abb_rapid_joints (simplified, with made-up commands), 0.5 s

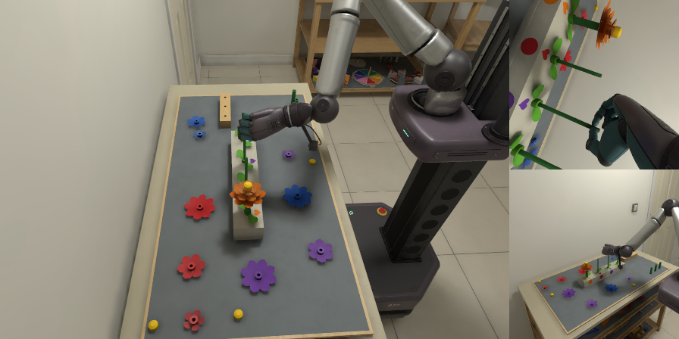R joints 30 57 54 117 25 -66 -126, 620 42 196, 64 -66 -40, 71 70 0, 0, tips 18 35 107, 19 53 108, 6 44 67, -10 42 60, -21 40 54. Torso joints 728. Base. Camera 646 812 819, -6 -69 -72, -100 6 2
MoveAbsJ [29.6,57.2,54.5,117.2,24.7,-66.4,-125.7], v10, fine, tool0;
g_MoveTo 0.0;
Set_thumb [17.6,35.0,106.6];
Set_index [18.9,53.1,107.8];
Set_middle [6.4,44.1,66.7];
Set_ring [-10.1,41.6,59.9];
Set_little [-21.2,40.0,54.1];
Set_torso [727.6];
Set_base [0.0,0.0,0.0];

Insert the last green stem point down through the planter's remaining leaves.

MoveAbsJ [28.3,61.9,52.0,116.3,20.6,-68.8,-124.3], v60, fine, tool0;
g_MoveTo 0.3;
Set_thumb [17.6,37.2,105.9];
Set_index [20.0,50.1,106.3];
Set_middle [6.4,44.2,67.0];
Set_ring [-10.3,41.7,59.8];
Set_little [-20.8,40.0,54.2];
Set_base [-0.1,0.1,0.0];
